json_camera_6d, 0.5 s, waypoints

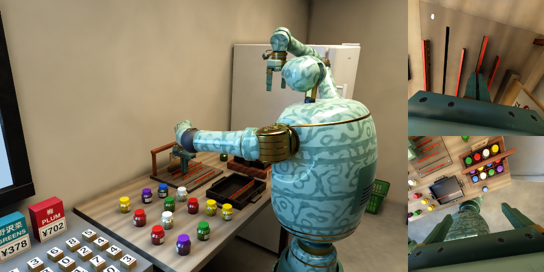R 327 -221 1316, -1 95 31, 71 -21 67, 110. L -97 168 1433, -2 95 31, -79 -20 58, 3. Base. Camera 642, 1 -95 -31
{"right": {"position": [0.327, -0.221, 1.316], "rotation": [-0.704, -0.223, 0.674, 0.710, -0.210, 0.672], "gripper": 0.110}, "left": {"position": [-0.097, 0.168, 1.433], "rotation": [-0.608, 0.233, -0.759, -0.794, -0.199, 0.575], "gripper": 0.003}, "base": [0.000, 0.000, 0.000]}

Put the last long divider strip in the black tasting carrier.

{"right": {"position": [0.328, -0.221, 1.316], "rotation": [-0.704, -0.224, 0.674, 0.710, -0.210, 0.672], "gripper": 0.110}, "left": {"position": [-0.053, 0.149, 1.392], "rotation": [-0.607, 0.233, -0.759, -0.794, -0.198, 0.574], "gripper": 0.000}, "base": [0.000, 0.000, 0.000]}
